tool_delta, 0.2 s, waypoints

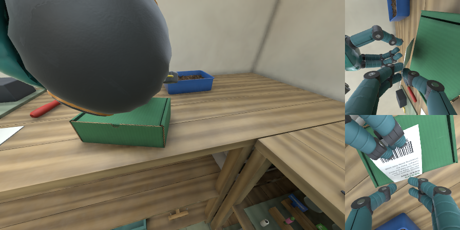R -92 112 360, 0 100 -1, -94 0 35, 22, tips 0 -20 145, 12 18 147, -12 19 147. L -107 99 283, -30 39 87, -1 91 -41, 0, tips 0 7 145, 12 -5 147, -12 -8 146. Base. Head -21 34. Camera 250, 0 56 83, 100 0 0

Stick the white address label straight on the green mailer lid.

R503508502500500500501t500500500i500500500m500500500 L500500500500500500500t500492496i500510495m500508496 B500500500
